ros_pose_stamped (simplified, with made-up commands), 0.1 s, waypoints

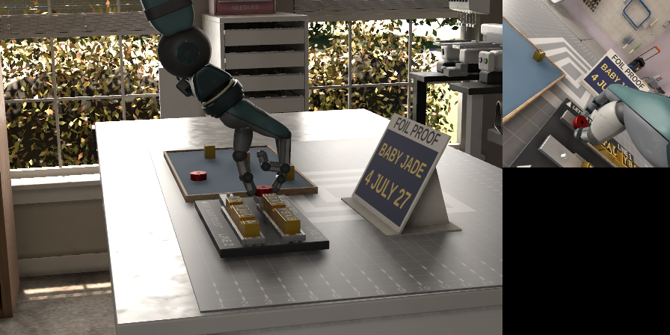R 78 -604 48, 0 0 -100, 0 -100 0, 11, tips 12 28 125, 17 65 125, 7 44 70. Base. Camera -1124 -363 348, 96 -18 -22, -19 -98 -2
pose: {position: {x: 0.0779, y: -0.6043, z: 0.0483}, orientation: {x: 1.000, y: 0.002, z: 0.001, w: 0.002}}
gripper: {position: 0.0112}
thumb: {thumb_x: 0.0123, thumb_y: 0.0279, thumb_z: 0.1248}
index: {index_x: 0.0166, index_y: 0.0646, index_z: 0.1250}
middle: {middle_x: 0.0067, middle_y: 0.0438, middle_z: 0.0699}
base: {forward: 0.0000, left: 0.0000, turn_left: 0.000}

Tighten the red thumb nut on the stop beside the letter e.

pose: {position: {x: 0.0768, y: -0.6045, z: 0.0490}, orientation: {x: 1.000, y: 0.000, z: -0.003, w: 0.001}}
gripper: {position: 0.0183}
thumb: {thumb_x: 0.0156, thumb_y: 0.0234, thumb_z: 0.1248}
index: {index_x: 0.0147, index_y: 0.0698, index_z: 0.1250}
middle: {middle_x: 0.0066, middle_y: 0.0438, middle_z: 0.0700}
